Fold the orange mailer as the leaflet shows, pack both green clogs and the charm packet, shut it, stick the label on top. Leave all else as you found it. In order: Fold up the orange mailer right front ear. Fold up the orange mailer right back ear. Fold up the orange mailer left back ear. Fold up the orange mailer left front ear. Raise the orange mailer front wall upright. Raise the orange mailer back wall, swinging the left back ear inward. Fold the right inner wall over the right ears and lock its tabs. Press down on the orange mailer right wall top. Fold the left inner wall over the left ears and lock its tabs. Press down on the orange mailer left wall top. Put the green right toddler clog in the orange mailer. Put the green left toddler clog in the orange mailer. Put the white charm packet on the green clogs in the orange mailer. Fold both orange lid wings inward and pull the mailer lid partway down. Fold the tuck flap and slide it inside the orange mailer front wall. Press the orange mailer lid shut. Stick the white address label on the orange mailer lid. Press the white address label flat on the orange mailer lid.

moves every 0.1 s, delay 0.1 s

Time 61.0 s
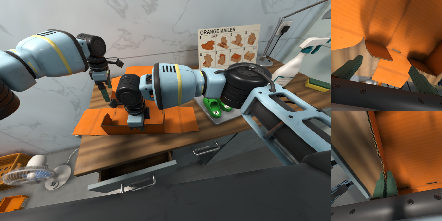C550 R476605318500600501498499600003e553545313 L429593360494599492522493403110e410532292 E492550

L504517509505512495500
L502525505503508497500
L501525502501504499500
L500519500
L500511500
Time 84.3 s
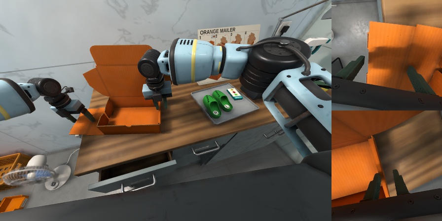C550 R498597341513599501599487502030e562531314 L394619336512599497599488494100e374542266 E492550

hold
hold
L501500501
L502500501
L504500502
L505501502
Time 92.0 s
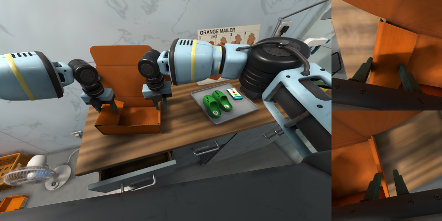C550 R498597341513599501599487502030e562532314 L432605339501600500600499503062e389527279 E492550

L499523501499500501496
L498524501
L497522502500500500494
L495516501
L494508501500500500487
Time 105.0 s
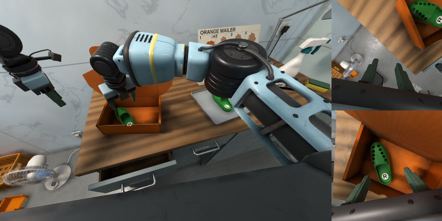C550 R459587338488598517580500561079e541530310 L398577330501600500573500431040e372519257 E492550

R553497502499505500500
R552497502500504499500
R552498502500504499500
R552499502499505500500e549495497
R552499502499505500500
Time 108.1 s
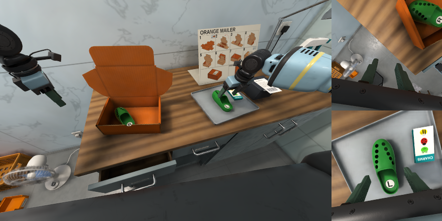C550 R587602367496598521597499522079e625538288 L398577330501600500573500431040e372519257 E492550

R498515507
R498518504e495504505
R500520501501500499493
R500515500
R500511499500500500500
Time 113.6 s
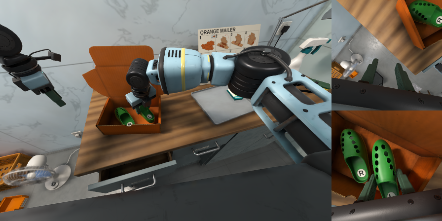C550 R475602340488598516577499563045e556535313 L398577330501600500573500431040e372519257 E492550

R500523500e499513500
R500515500e499508500
R500511499e499505500
R500510499500500500516
hold
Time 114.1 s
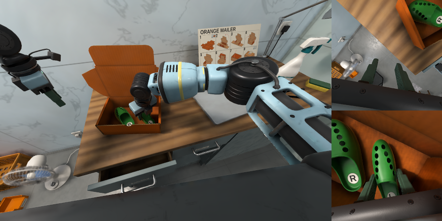C550 R475612340487598516577499563045e555542313 L398577329501600500573500431040e372519257 E492550

hold
hold
R500498500
R500487499
R501472498
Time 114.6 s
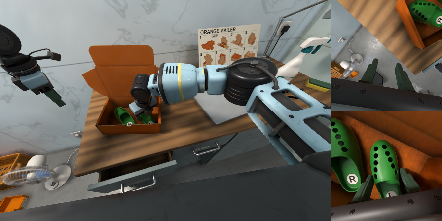C550 R475612340487598516577499563061e555542313 L398577329501600500573500431040e372519257 E492550

R502459497
R504452496499500500505e507472499
R514456497499501500500
R525464499500502500500
R539477502500504500500
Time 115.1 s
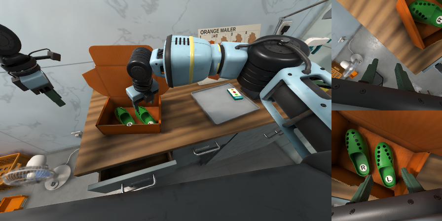C550 R480590338487598516578500563066e560530313 L398577329501600500573500431040e372519257 E492550

R549488503499505499500
R553495503499506499500e548494494
R553496503499506500500e548494491
R553497503499505500500e546499489
R554499502499505499500e546500486
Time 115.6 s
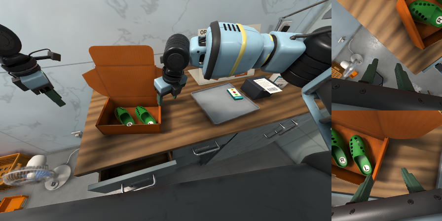C550 R507584339489598517584500555066e584526310 L398577329501600500573500431040e372519257 E492550

R553499503499506499500
R553500504499506499500
R553500506499506499500
R553502509499506499500e536505479
R551504512499506499500e532504479
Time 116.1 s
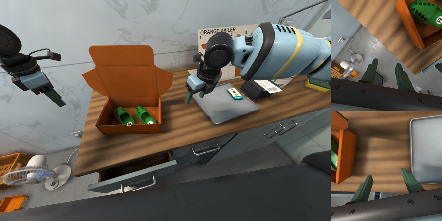C550 R537584341492598516589500545066e609528300 L398577329501600500573500431040e372519257 E492550

R550505514499506500500e527504480
R550507516499505500500
R549508519499505499500
R548511521499506499500
R547511523500506499500
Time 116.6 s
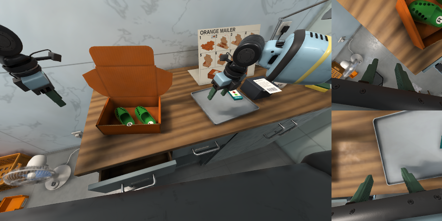C550 R565588350494599515594501535066e623532290 L398577330501600500573500431040e372519257 E492550

R546511524500505499500
R545513525500505499500e503505498
R543514527500505500500e500504501
R542515528500505500500e496504505
R541515529500505499500
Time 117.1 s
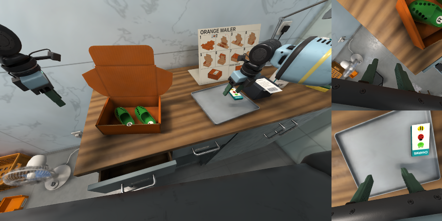C550 R590595364496599514597501526066e627535287 L398577329501600500573500431040e372519257 E492550

R540517529500505499500
R537518528499505499500
R531515525500504500500
R522511519500503500500
R515508513500502499500
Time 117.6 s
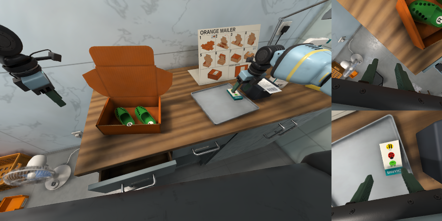C550 R611604378497599514599500517066e620540293 L398577330501600500573500431040e372519257 E492550

R507504507
hold
hold
R499500500500501500500
hold
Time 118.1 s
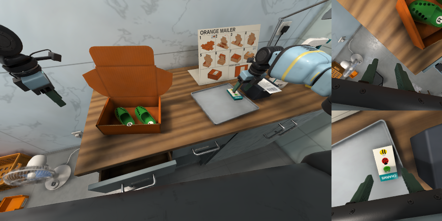C550 R614605381498599514599500516066e616542297 L398577330501600500573500431040e372519257 E492550

hold
R499499500501507500500
R498499501501516500500
R497498502501524499500
R495498502501528499500e497493502
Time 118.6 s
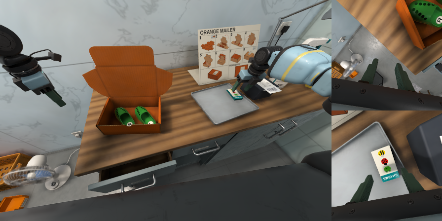C550 R613605381501599515600499499066e616542296 L398577330501600500573500431040e372519257 E492550

R496498502502530499500
R497499502502531499500
R497499502501530499500
R497500502501530499500
R496500502501531499500
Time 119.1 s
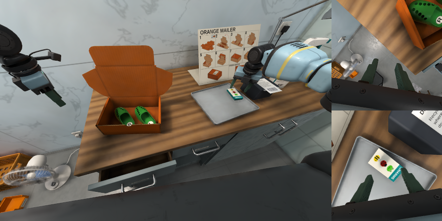C550 R611604382511598514583498444066e614540298 L398577330501600500573500431040e372519257 E492550

R497500502501531499540
R497501503501530499540e484497509
R497501503502530499540
R497501503502528499530
R498502502501524499500
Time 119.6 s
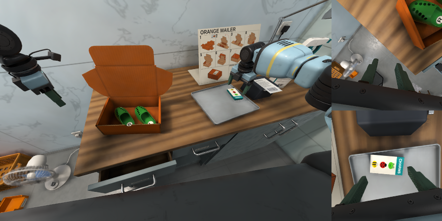C550 R609604383519598507539499408102e606539303 L398577329501600500573500431040e372519257 E492550

R499502502501518500500
R499501502501513500500
hold
hold
R500500500500500500500
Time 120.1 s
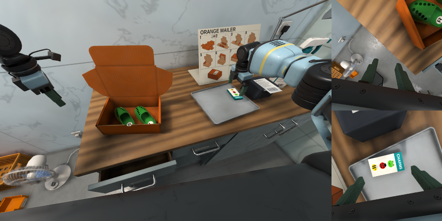C550 R608605384521598503514500401110e601541306 L398577329501600500573500431040e372519257 E492550

hold
R501501500
R506504501
R511509501
R511517501
R508523501499499500500
R504519501
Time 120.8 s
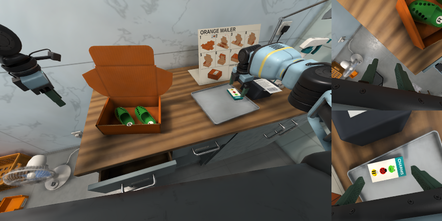C550 R612609384521598503514500401110e600544306 L398577329501600500573500431040e372519257 E492550

R501513501
R501508500
R500507500
hold
hold
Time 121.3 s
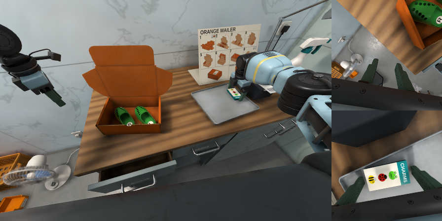C550 R613616385521598503515499401110e596549308 L398577329501600500573500431040e372519257 E492550

R500500500500500500496
hold
R500500500500500500496
hold
R500500500500500500496
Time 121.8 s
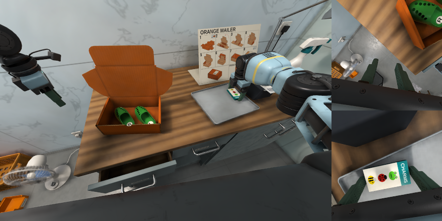C550 R613616385521598503515499401102e596549308 L398577329501600500573500431040e372519257 E492550

hold
R500500500500500500496
hold
R500500500500500500496
hold
R499498499500500500496
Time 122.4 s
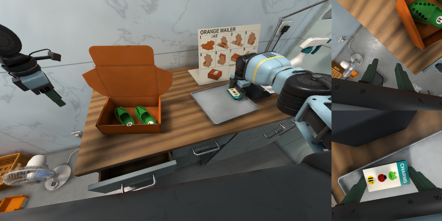C550 R613616385521598503515499401094e596549308 L398577329501600500573500431040e372519257 E492550

R500487496
R501474492500500500506
R501464484e533471484
R497460477500499500500
R488467471500497500500
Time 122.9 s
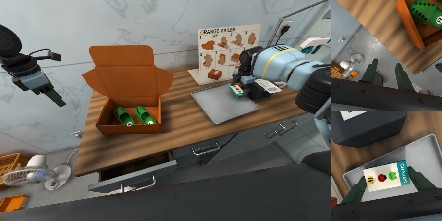C550 R613606381521598503515500401093e606541303 L398577329501600500573500431040e372519257 E492550

R478477467500493500500
R469484467499490500500
R462487469499489500500
R458490471499488500500e508490491
R456492473499487501500e502491497
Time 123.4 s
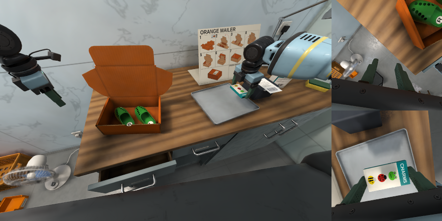C550 R600594364521598506529500404093e621532292 L398577329501600500573500431040e372519257 E492550

R454493475499486501500e499495500
R453495476499486500500e495496504
R453494478500486500500e491494507
R453495478500486501500e488495509
R452495480500486501500e483492512
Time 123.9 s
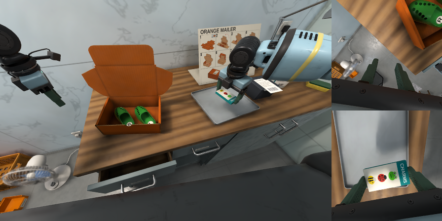C550 R574589350519598511553500415093e620528292 L398577329501600500573500431040e372519257 E492550

R452498481499486500500
R451498483499487500500
R450496485500487501500
R450498486500486500500e469495517
R449499488500486500500e465494517
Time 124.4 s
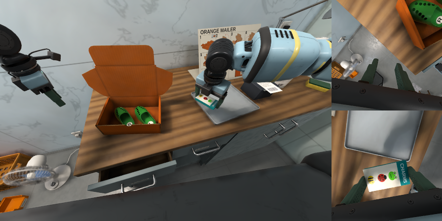C550 R547588341515598515573500432093e608525300 L398577329501600500573500431040e372519257 E492550

R448499492499486500500e463495516
R448500495499486501500e460498515
R448499497500487501500
R448500498500487500500
R448500499500487500500
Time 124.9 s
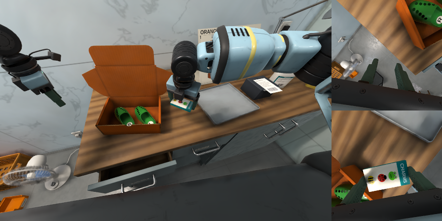C550 R518587337510598518588499453093e587523309 L398577329501600500573500431040e372519257 E492550

R448501499501487501500e455502506
R448501499501486501500e455501503
R448501500500486500500e455502500
R447502501500487500500
R447502501500487501500
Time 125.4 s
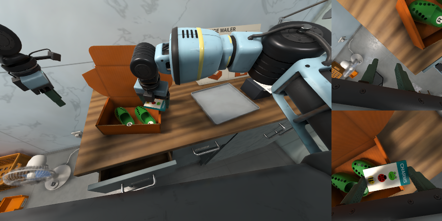C550 R489588337505598520597499478093e561525312 L398577329501600500573500431040e372519257 E492550

R451503501500488501500 L500501500
R457503502501489501500
R467502502501491500500
R477501502500494500500e477501492
R488501502500497501500
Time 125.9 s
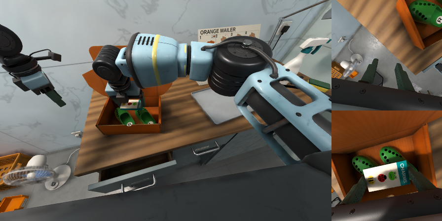C550 R464589338501598521600499499093e538530309 L398577330501600500573500431040e372519257 E492550

hold
hold
R500500500
hold
R500501500
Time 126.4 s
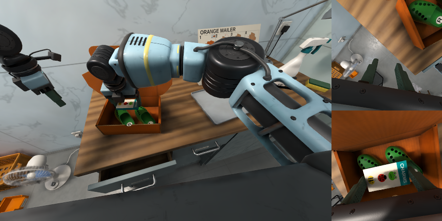C550 R461589339499598521600500502093e535530308 L398577329501600500573500431040e372519257 E492550

R500506503
R500512508
R500520507
R500526502
R500523500
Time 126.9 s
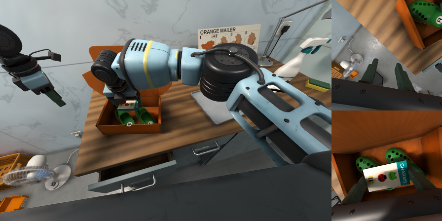C550 R461595341500598520600500502093e534533308 L398577329501600500573500431040e372519257 E492550

R500515500
R500510500
R500507500500500500517
hold
hold
